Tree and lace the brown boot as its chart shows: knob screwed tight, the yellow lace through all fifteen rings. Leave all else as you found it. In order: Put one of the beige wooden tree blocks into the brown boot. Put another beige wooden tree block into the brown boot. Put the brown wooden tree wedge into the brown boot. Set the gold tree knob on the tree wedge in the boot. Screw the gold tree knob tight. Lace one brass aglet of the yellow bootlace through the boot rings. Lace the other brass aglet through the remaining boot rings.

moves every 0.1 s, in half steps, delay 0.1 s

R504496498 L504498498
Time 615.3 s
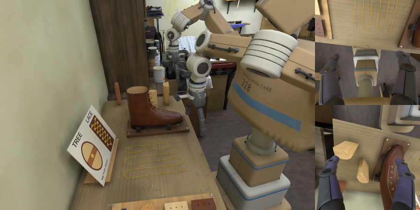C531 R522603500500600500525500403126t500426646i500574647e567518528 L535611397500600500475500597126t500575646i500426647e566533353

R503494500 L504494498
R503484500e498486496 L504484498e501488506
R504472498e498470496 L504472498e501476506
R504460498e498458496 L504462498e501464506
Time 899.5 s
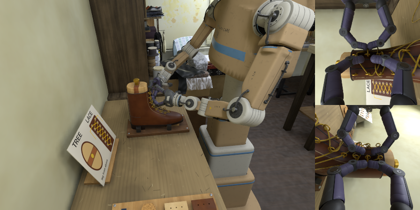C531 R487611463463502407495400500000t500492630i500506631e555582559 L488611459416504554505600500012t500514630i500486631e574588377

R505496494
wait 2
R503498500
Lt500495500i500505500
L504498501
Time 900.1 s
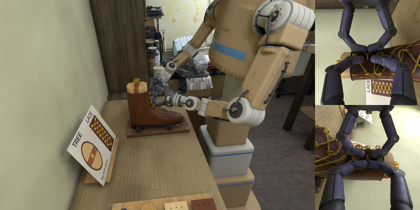C531 R487611462463502407495400500000t500492630i500506631e555583558 L488611459416504554505600500012t500514630i500486631e573588377

L506498502t500495500i500505500
Lt500496500i500505500
Lt500497500i500505500
Lt500496500i500505500
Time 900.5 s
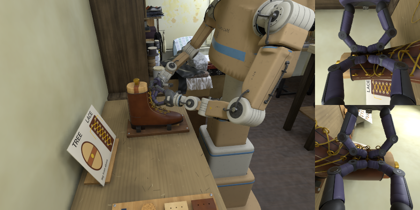C531 R488611462463502407495400500000t500492630i500506631e555583558 L489611460416504554505600500001t500509630i500491631e574589377

Lt500501500i500506500
Lt500498498i500504497
Lt500495497i500508495
Lt500493496i500508494
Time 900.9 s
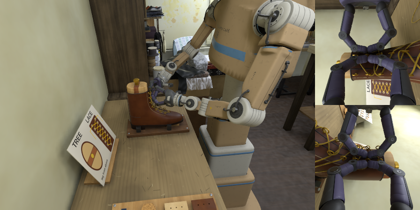C531 R488611462463502407495400500000t500492630i500506631e555583558 L489611460416504554505600500000t500509631i500494632e574589377

Lt500495498i500507496
Rt500502498i500496497
Rt500496499i500504498
Rt500492501i500509500 Lt500496497
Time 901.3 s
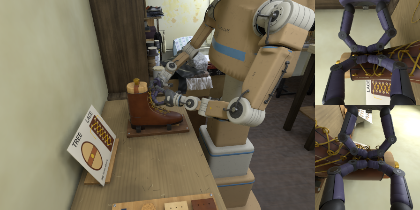C531 R488611462463502407495400500000t500492630i500506631e555583558 L489611460416504554505600500000t500508631i500494632e574589377

Rt500492501i500510500
Ri500507501
hold
hold
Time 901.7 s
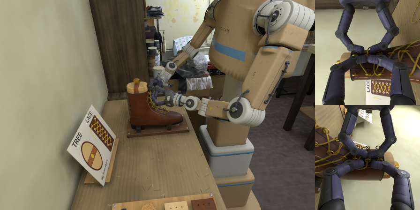C531 R488611462463502407495400500014t500484631i500515630e555583558 L489611460416504554505600500000t500508631i500494632e574589377

R504496501 L504498498
R514496505 L508498489
R524496508e510498517 L514496478501500498500
R533496506t500500499 L519496474507498487500
R538496502500498500500 L523496475512494477500
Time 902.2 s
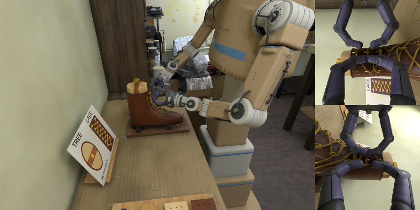C531 R490611463463502407495400500015t500484631i500516630e557583560 L490611457416504554505600500000t500508631i500494632e575588374

R531496488499492502500 L524494473515490466500
R523498472499486502500 L524494473516490460500
R517500463500484500500 L524496473518490458500e508488469
R514500461500484500500 L522496476517490463500e503488472
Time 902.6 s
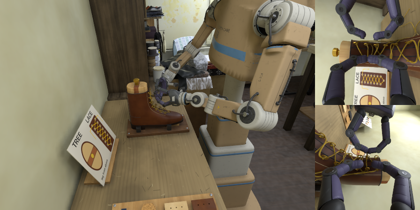C531 R496611460468501405495400500015t500484630i500516630e558583561 L495611452416519550529595512000t500508631i500494632e579587367

R508498461499486502500 L518496481514492471500
R505498466502490501500 L513496489508496481500
R499496474502494501500 L506496495503498492500
R496498482
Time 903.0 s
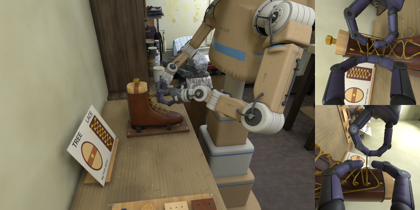C531 R498611452478501403496400500015t500484630i500516630e552582555 L498611447419533548548585523000t500508631i500494632e580585363

R495498489
hold
hold
hold
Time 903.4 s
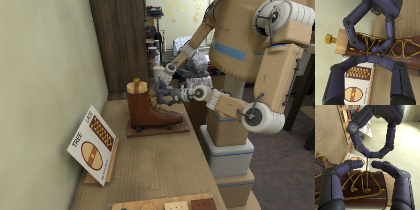C531 R497611449479501402496400500015t500484630i500516630e550582552 L498611447419534548548584523000t500508631i500494632e580585362

R502496501
hold
L503498502
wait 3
Rt500505500i500495500
hold
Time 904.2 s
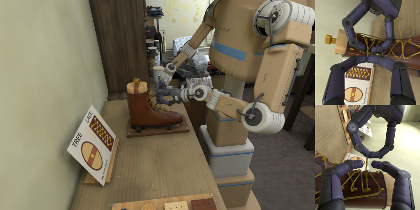C531 R497611449479501402496400500015t500484630i500516630e550582553 L498611447419534548548585523000t500508631i500494632e580585363

hold
Rt500503500i500495500
Rt500503500i500495500
Rt500503500i500495500
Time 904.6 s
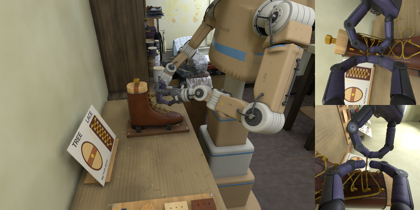C531 R497611449479501402496400500005t500489630i500511630e550582553 L498611447419534548548585523000t500508631i500494632e580585363

Rt500504500i500495500
Rt500504500i500495500
Rt500499500i500499500
Rt500503498i500493496
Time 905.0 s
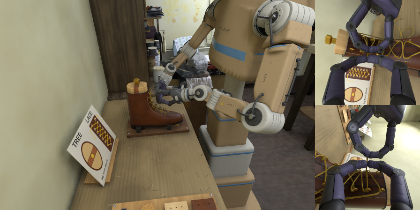C531 R497611449479501402496400500000t500492630i500506631e550582553 L498611447419534548548585523000t500508631i500494632e580585363

Rt500505497i500492495
Rt500506497i500491495
Ri500490494
Rt500505497i500492495
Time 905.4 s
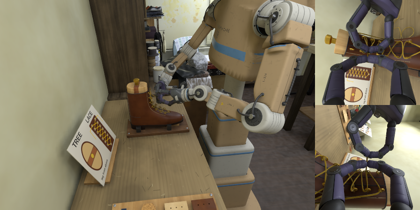C531 R497611450479501402496400500000t500492630i500506631e550582553 L498611447419534548548585523000t500508631i500494632e580585363

Lt500497498i500506497
Lt500499499i500502499
Lt500501500i500499500
Lt500503500i500496500
Lt500506500i500494500
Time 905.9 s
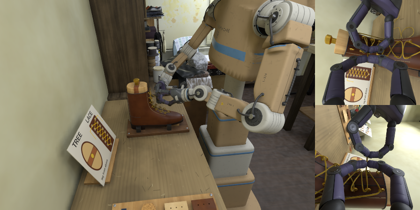C531 R497611449479501402496400500000t500492630i500506631e550582553 L498611447419534548548585523000t500508631i500493632e580585363

Lt500506500i500492500
Li500495499
hold
hold
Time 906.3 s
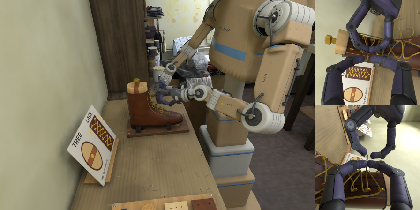C531 R497611449479501402496400500000t500492630i500506631e550582553 L498611447419534548548585523011t500514631i500486631e580585363

hold
hold
L508496489
R502498501500502500500 L514496478499502502500
R502494504500512500500 L507494483495510514500
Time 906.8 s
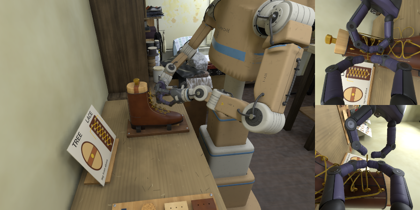C531 R497611450479501402496400500000t500492630i500506631e550582553 L499611447419534548548585523012t500515631i500486631e581585362

R501488508499524502500 L496490495489522529500
R502482514500540503500i500491494 L487486505488540541500
R500476520502556504500 L479482509489552546500
R499472522499564504500t500506496i500490493 L475478514493560547500
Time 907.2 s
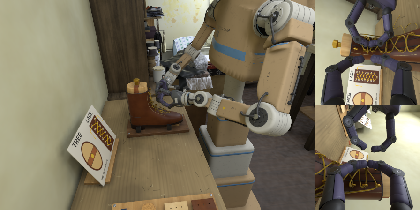C531 R496609451462501407497400500000t500492630i500506631e559586555 L498609445422522559534593510012t500515631i500486631e579581356

R496472522499562504500t500507495i500488492 L471478516498560543500
R484482518500546503500t500508495i500487491 L463484510499544532500
R473490510500528500500t500509494i500485490 L461490509500526520500
R481494506500514500500t500508495i500487491 L475492507502512511500
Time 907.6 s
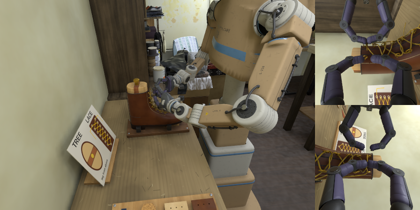C531 R493605456428501430499400500000t500492630i500506631e577592550 L492605448447503585505600500012t500515631i500486631e566575355

R495496504t500505497i500491495
Ri500492495 L503496502500500500500
hold
hold
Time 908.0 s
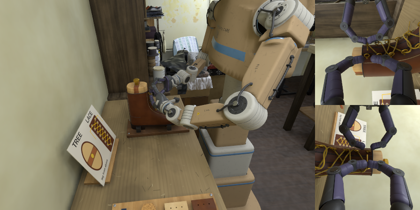C531 R491604457424501435499400500000t500492630i500506631e578593547 L489604449452500587501600501012t500515631i500486631e563574357

hold
R500496503
R500496503 L502496501
hold
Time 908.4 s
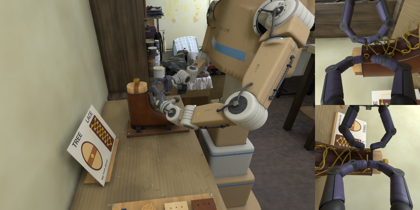C531 R490604457424501435499400500000t500492630i500506631e578593547 L489604449451500587501600501012t500515631i500486631e563574357

hold
R498498499499504502500
R498498496496506502500 L502496501500502500500
R499496494
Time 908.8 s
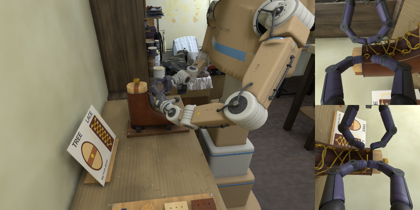C531 R490604457423500436500400501000t500492630i500506631e578593546 L489604449452500588501600501012t500515631i500486631e563574357

R500496493499502502500 L502496501499502502500
R499498494
R500498493 L502498501500502500500
R501496488
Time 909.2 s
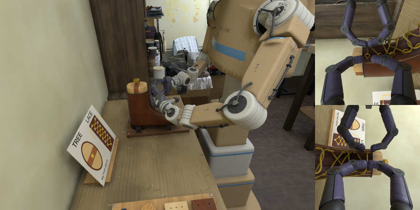C531 R489604455422499437500400502000t500492630i500506631e578594543 L489604449453500588500600500012t500515631i500486631e562574357

R502496484
R502498487
R501498491
hold
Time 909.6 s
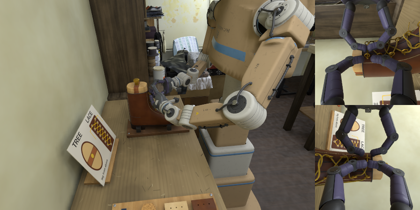C531 R489604452422499437500400502000t500492630i500506631e577594541 L489604449453500588501600500012t500515631i500486631e562574358

R503496500
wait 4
R503498502
hold
hold
hold
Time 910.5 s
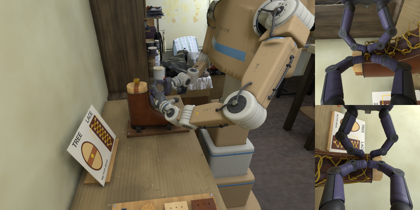C531 R489604452422499437500400502000t500492630i500506631e577594540 L489604449453500588501600500012t500515631i500486631e562574358

L506496502t500494500i500505500
hold
Li500505500
L503498502t500496500i500505500
Lt500496500i500505500
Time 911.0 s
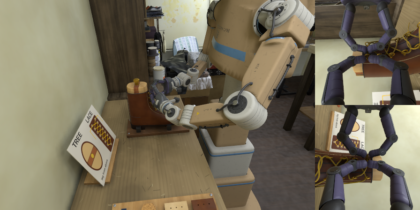C531 R489604452422499437500400502000t500492630i500506632e577594540 L489604449453500588501600500002t500509631i500490631e562574357

Li500505500
Lt500498498i500504498
Lt500496496i500509494
Lt500492493i500513490
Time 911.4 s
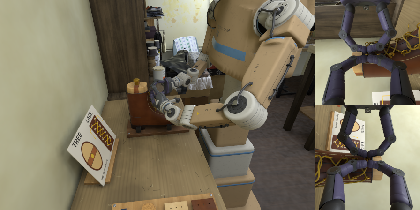C531 R489604452422499437500400502000t500492630i500506631e577594540 L489604449453500588501600500000t500507631i500493632e562574357

Rt500502498i500496496 Lt500488491i500518486
Rt500497499i500503498 Lt500491493i500514490
Rt500494500i500508499 Lt500495496i500509494
Rt500494500i500509500
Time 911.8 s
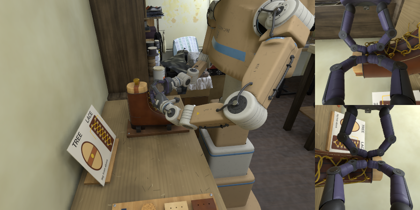C531 R489604452422499437500400502000t500491630i500506631e577594540 L489604450453500588501600500000t500507631i500493631e562574357

Ri500507501
hold
Ri500501500
R506498502 L503498500
